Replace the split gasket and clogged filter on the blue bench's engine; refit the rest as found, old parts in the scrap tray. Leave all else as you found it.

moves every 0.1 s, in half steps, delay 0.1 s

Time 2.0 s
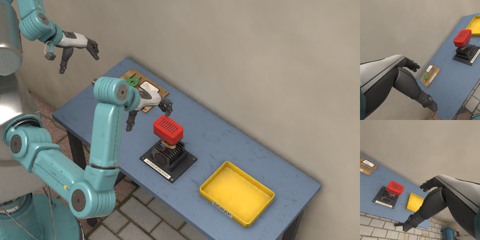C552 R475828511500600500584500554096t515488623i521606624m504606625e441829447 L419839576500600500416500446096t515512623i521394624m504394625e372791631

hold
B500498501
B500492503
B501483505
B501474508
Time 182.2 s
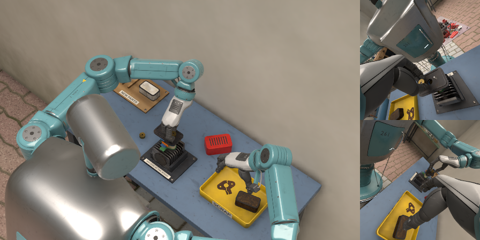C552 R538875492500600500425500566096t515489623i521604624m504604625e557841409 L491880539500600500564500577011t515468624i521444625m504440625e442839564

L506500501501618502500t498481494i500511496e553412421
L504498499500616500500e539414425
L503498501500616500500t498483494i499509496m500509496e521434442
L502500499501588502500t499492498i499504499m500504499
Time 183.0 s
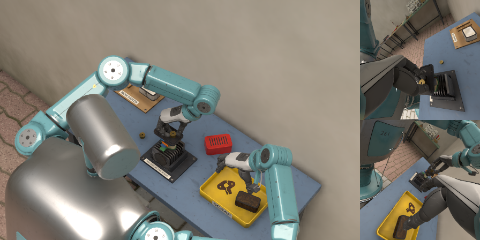C552 R538876492500600500425500566096t515489623i521604624m504604625e557841409 L492880540500600500599500484016t515471625i521442625m504439625e450822549

L501490497500472500500t499503499i500496500m500496500e500490493
L500492500500474500500t500504499i500491500m500495500
Lt500503500i500491500m500496500
Lt500501500i500495500
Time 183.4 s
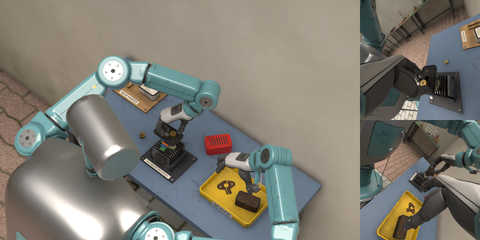C552 R538876492500600500425499566096t515489623i521604624m504604625e557841409 L492879540500600500600500499026t515475624i521434625m504434625e450821548

Lt500499500
Lt500499500
L500498500500492500500
L499494498500450500500
L499492498500406500500e483526538
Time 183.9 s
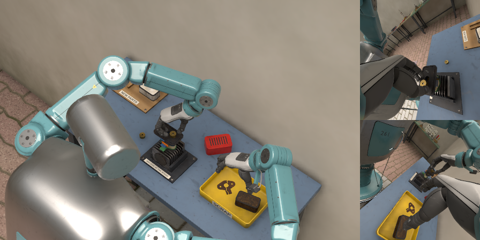C552 R538876492500600500425499566096t515489623i521604624m504604625e557841409 L492878540500600500600500501026t515474624i521433625m504433625e450821548

L497496499500386500500
L497500499500382500500
L498498497500380500500e431524573
L499498496498380501500e413534578
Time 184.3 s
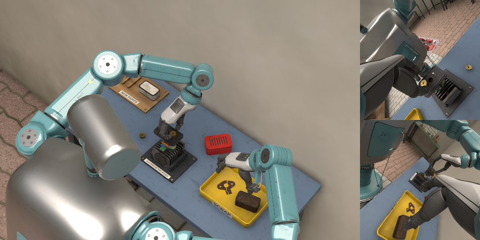C552 R538876492500600501425499566096t515489623i521604624m504604625e557842409 L492877539500600501564499577026t515474624i521433625m504433625e440827562

L499500498499378498500e401528575
L500502500499378498500
L501500497499380498500
L501498497500382500500e401456519
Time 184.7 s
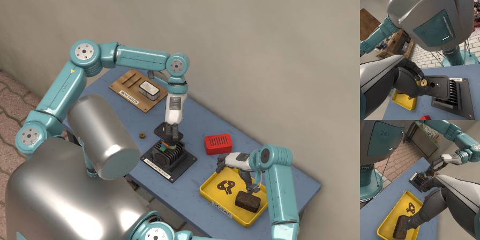C552 R538876492500600500425499566096t515489623i521604624m504604625e557842409 L492878539499600501480499598026t515474624i521433625m504433625e419828574

L502498496499386498500
L503500498501392497500e437416478
L502502499501400497500
L502500499499408498500e488374419
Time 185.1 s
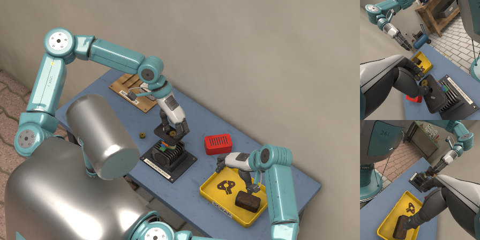C552 R538876492500600500425500566096t515489623i521604624m504604625e557841409 L492877538499600500420499560026t515474624i521433625m504433625e407817573

L502498496499414498500
L502498499500428500500
L500498500500444500500
L499500503500450500500e535442387
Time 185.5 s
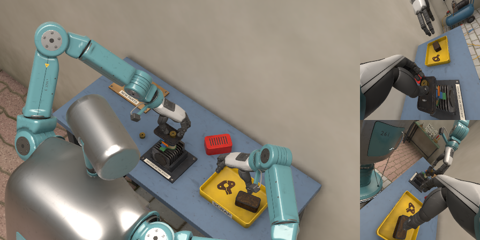C552 R538876492500600501425499566096t515489623i521604624m504604625e557841409 L493877538500600500400500499026t515474624i521433625m504433625e410787545

L499500503500452500500e523470431
L500500500500452500500e515490468
L503500501499432498500e519500485
L504500502499408498500e534510496
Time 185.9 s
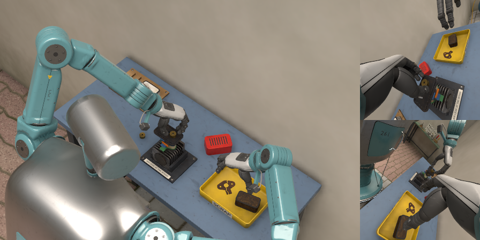C552 R538876492500600500425500566096t515489623i521604624m504604625e557841409 L492877538499600500405500469026t515474624i521433625m504433625e414783535

L504498502499392498500e551524511
L503498501500384500500e570540525
L501500502500380500500e581558534
L499502503500380500500e586576538
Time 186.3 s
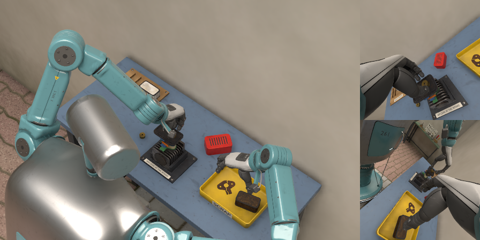C552 R538875492500600500425500566096t515489623i521604624m504604625e557841409 L493877539500600500451500413026t515474624i521433625m504433625e424788537

L497504502500380500500e582590543
L497506502500380500500i500499500m500501500e580604543
L497510502499392503500t500496500i500504500m500505500e566604537
L497512502499414503500e546590529
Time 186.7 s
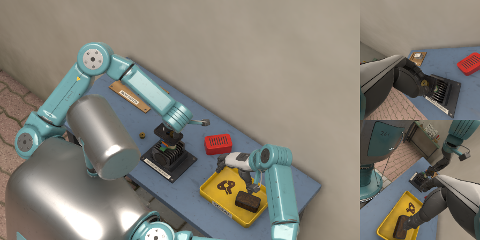C552 R538876492500600500425500566096t515489623i521604624m504604625e557841409 L493878539501600500545499411026t515474624i521432625m504433625e444811548

L497512502501430502500t500496500m500505500e531562513
L497512502501438502500t500496500i500504500m500505500e518506480
L498508501500462500500t500501500i500504500m500505500e508478473
Lm500505500e500488490
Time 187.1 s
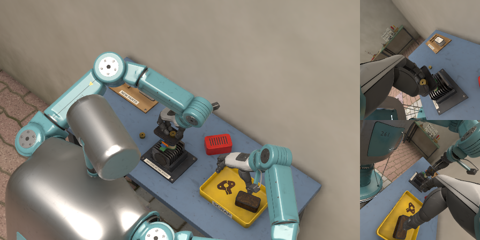C552 R538876492500600500425499566096t515489623i521604624m504604625e557841409 L493880539500600500583500444017t514471624i521438625m504440626e448816546

L498502501500510500500i500504500m500501499e500510510
L501502502500524500500i500504500e496518519
L503500501500560500500i500504500e488512525
L504500499500596500500t500496499i500501499m500502499e466464511
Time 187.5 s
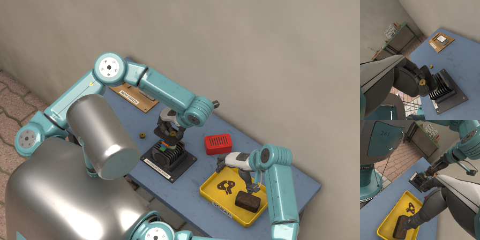C552 R538876492500600500425500566096t515489623i521604624m504604625e557841409 L492880539500600500579500439017t515473624i521441625m504441625e448817548

L503500498500616500500t501489498i499505498m500505499e449434503
L501498497500620500500t501482495i499509496m500507498
L501500497498620501500t501480493i499512495m501508497
L499500498498620501500
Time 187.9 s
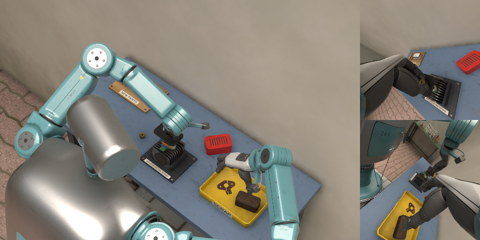C552 R538876492500600501425499566096t515489623i521604624m504604625e557842409 L493880539500600500502500400012t517469624i521442625m503442625e435809555

L498500497500620500500t500481494i499513496m501509497
L498500497499620498500t499481494m500509496e406528571
L496500498497618499500i499513495
L496500498498616501500
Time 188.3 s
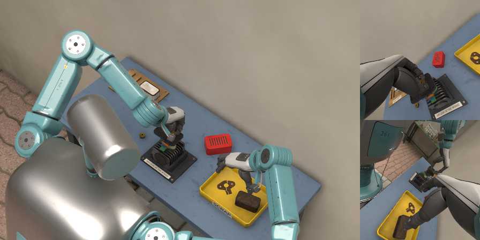C552 R538876492500600501425499566096t515489623i521604624m504604625e557842409 L493880538500600500432500427012t517469624i521442625m504442626e422812566

L497500499500606500500e430548543
L496500501499596498500
L496500501497590499500
L497500502498588501500
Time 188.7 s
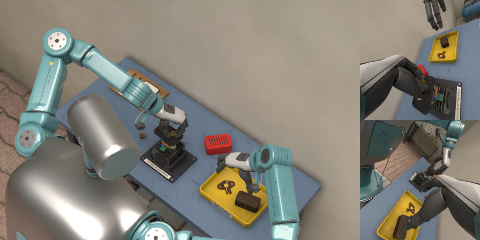C552 R538876492500600501425499566096t515489623i521604624m504604625e557841409 L493880538500600501400500497011t517468624i521442625m503442626e407822575

L498500504498586501500t498482494e510584522
L498500504498588501500e531600518
L498500504498598501500
L498500504499608503500
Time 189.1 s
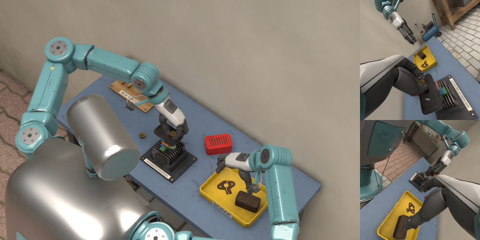C552 R538876492500600500425500566096t515489623i521604624m504604625e557841409 L492880538500600501424500565011t516468624i521442625m503442626e410841580

L498500504499614503500
L499500506498618501500
L499500506498622501500e606504453
L501500504501622502500e602482443
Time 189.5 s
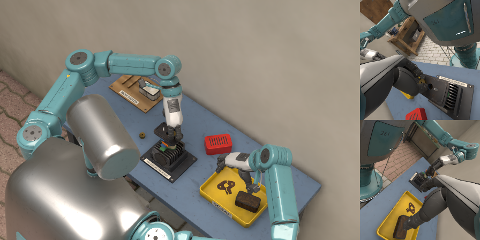C552 R538876492500600500425500566096t515489623i521604624m504604625e557841409 L492880538501600500498500600011t516468624i521443625m503442626e430846573

L501500502501622502500i499512496m502510495e593452434
L501500502501620502500e577438431
L501500502503618501500e562418427
L503500501503618501500e548408421
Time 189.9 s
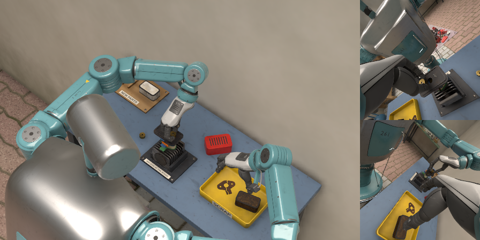C552 R538876492500600500425500566096t515489623i521604624m504604625e557841409 L492880539501600499576500565012t515469624i522443625m504442625e446834559

L504500502503618501500e534418429
L503500501501612502500t499485496i499508497m500507497e521442445
L503500501501574502500t499495499i500503499m500503499
L500500500501532502500t500501500i500499500m500499500
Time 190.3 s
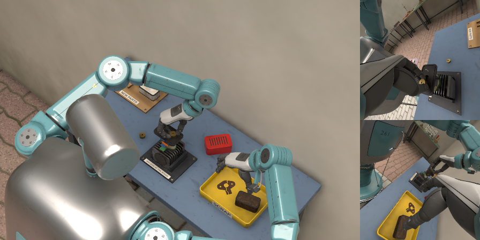C552 R538876492500600500425500566096t515489623i521604624m504604625e557841409 L492880539500600499600500490012t515470624i522443625m504442625e450822549

L500498500503506501500t500501500i500499500m500499500
L500496500502494499500t500501500i500498500m500498500
L500492500500480500500t500502500i500498500m500497500
L500490500500470500500t499505500i500493500m500493500e501496497
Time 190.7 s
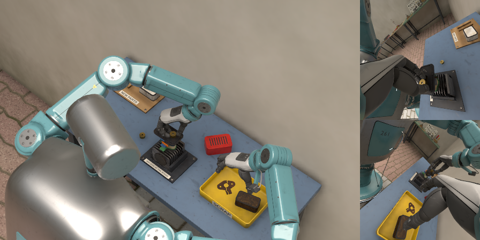C552 R538876492500600500425499566096t515489623i521604624m504604625e557841409 L492880539500600500599500485016t516472625i522441625m504440626e450822548

L500492500500478500500i499492500m500493500
Lt500502500
Lt500499500
Lt500498500
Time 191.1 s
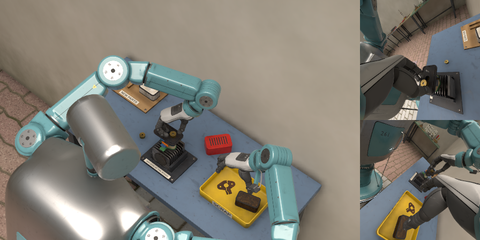C552 R538876492500600500425499566096t515489623i521604624m504604625e557842409 L492878539500600500600500499028t515476625i521434625m504433626e450821548

hold
L500500500500486500500
L499496498500442500500e496518519
L499494498500400500500
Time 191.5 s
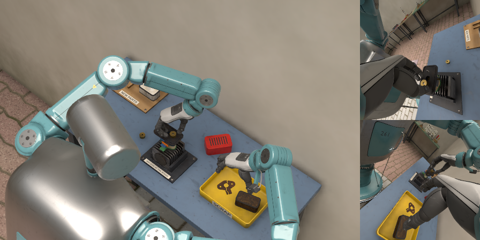C552 R538876492500600501425499566096t515489623i521604624m504604625e557842409 L492878539500600500600500508027t515474625i521433625m504432626e450821549

L498496501500382500500
L497498499500380500500e443516565
L498500497498380501500e427534578
L498500497498380501500e414540580
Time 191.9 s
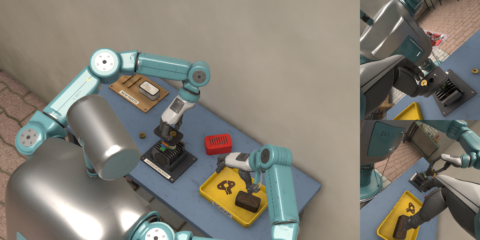C552 R538876492500600501425499566096t515489623i521604624m504604625e557842409 L492878539500600501551500586027t515474625i521433625m504432626e439827563

L499500498500380500500
L499500498500380500500
L502500499499380498500
L502500499499382498500
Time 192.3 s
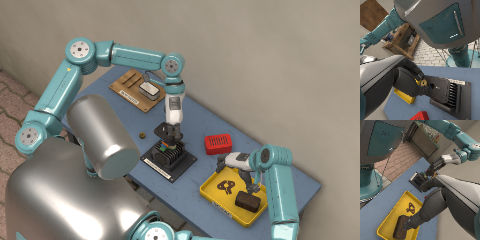C552 R538876492500600501425499566096t515489623i521604624m504604625e557841409 L492878538499600500466499594027t515474625i521433625m504432626e418828575

L501500497499388498500e418436497
L502498496501394497500
L502498499501402497500
L501498497499410498500e492374416
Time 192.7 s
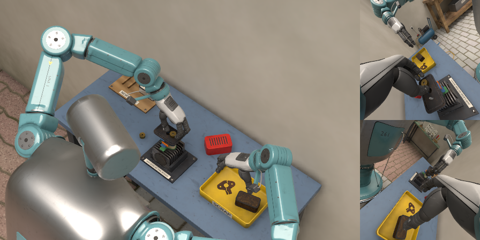C552 R538876492500600500425499566096t515489623i521604624m504604625e557842409 L492878538500600500410500543027t515474625i521433625m504432626e405811570

L501500497498418501500
L502500499500432500500
L503500501499444498500
L499498503499452498500e535440384
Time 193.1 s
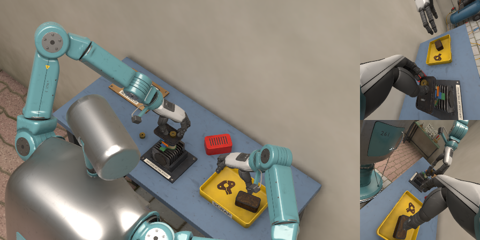C552 R538876492500600500425500566096t515489623i521604624m504604625e557841409 L493878538500600500400500493027t515474625i521433625m504432626e411787544

L499498503500454500500e523470431
L501500502500450500500e516490470
L504500502500428500500e523502487
L504500502500402500500e537514501
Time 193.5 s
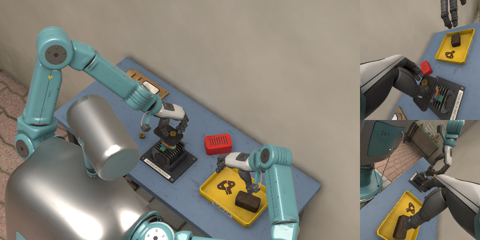C552 R538876492500600500425500566096t515489623i521604624m504604625e557841409 L493878539500600500411500454027t515474625i521433625m504432626e415783535

L503500501499386498500e554528516
L503500501499380498500e572546528
L501500502500380500500e582562536
L499500503500380500500e588578537
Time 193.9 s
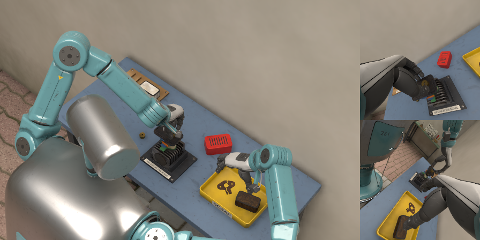C552 R538876492500600500425500566096t515489623i521604624m504604625e557841409 L493878539501600500476500403027t515474625i521433625m504432626e429792540

L497504502500380500500e584594542
L497508502501380502500t500497500i500502500m500502500e580610543
L497510502499398503500t500494500i500505500m500506500e561602536
L497512502499420503500i500505500e542586527
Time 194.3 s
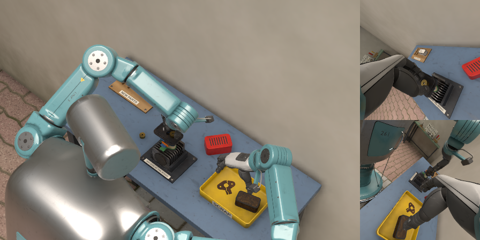C552 R538876492500600500425500566096t515489623i521604624m504604625e557841409 L493878539501600500555500417022t515472625i521434625m504434626e445812548

L497512502501432502500t500495500i500505500m500506500e527552508
L497512502501440502500t500499500i500505500m500506500e516496474
L499508503500466500500i500505500m500506500e506478474
L499500503500494500500i500506500m500506500e497488492
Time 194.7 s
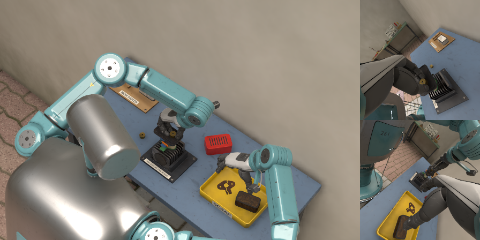C552 R538876492500600500425499566096t515489623i521604624m504604625e557842409 L493880539500600500584501445016t515471625i521440626m504441626e449816546

L499500503500512500500t501492498i500504499m500503499e497506509
L501502502500530500500t502483495i500507497m500504497e496520522
L503502501499566498500t502475492i499511495m501505496
L503502501499600498500t502475491i499512494m501507496e461452507
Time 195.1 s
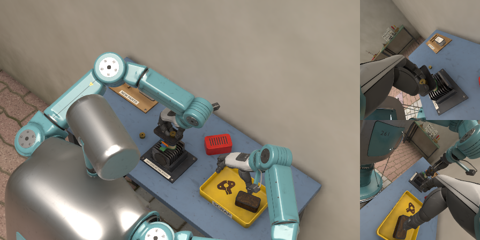C552 R538876492500600500425499566096t515489623i521604624m504604625e557842409 L493880539500600500567500426013t515470625i521442625m504442625e447818550

L502500499502618499500i499512495e447434504
L500500500503622501500t502477492
L500500500500622500500
L500500500498620501500
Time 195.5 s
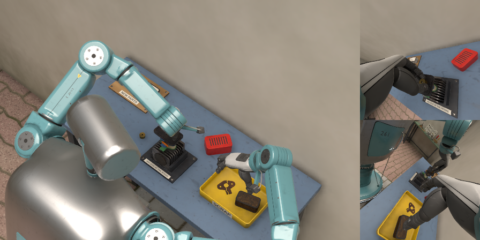C552 R538876492500600501425499566096t515489623i521604624m504604625e557842409 L493880539500600500487500401012t515469625i521441625m504442625e434809555

L499500498498620501500
L499500498500622500500e401528572
L497500499499620498500
L497500499500616500500
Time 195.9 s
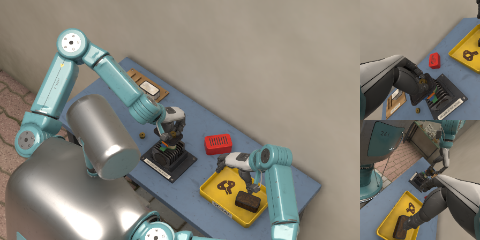C552 R538876492500600501425499566096t515489623i521604624m504604625e557841409 L493880538500600500415500447012t516468625i522441625m504441625e416815570

L497500499500604500500e432544539
L497500499499592498500
L497500499497588499500
L497500499498586501500e493560522
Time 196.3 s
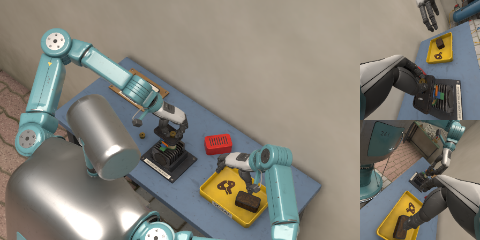C552 R538876492500600501425499566096t515489623i521604624m504604625e557842409 L492881538500600501400500507012t516468624i522441625m504441626e406822575

L498500501498586501500t501479493i499514495m500509496e513588523
L498500501500592500500e528596517
L497500502500600500500
L498502501500608500500
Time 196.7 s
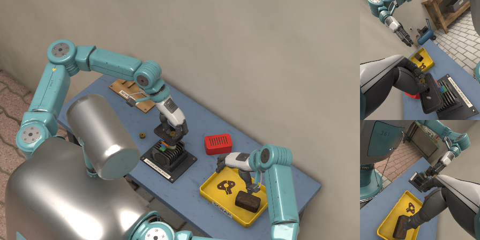C552 R538876492500600500425500566096t515489623i521604624m504604625e557841409 L492881538500600500425500566012t515467624i522441625m503441626e408838580

L498502501500616500500
L497500502500620500500e599514464
L497500502500622500500
L498502501502622499500e597484444
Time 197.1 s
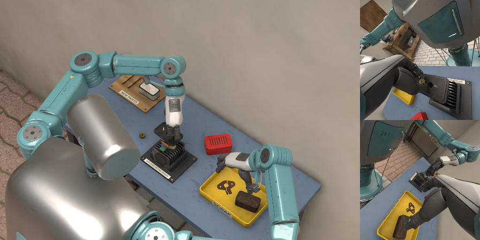C552 R538876492500600500425500566096t515489623i521604624m504604625e557842409 L492881539500600499511501599012t515468625i522442625m503441626e430846573

L498502501503622501500e589454435
L498500501503622501500e574432431
L499500503503618501500e557416427
L499500503503616501500e545408424
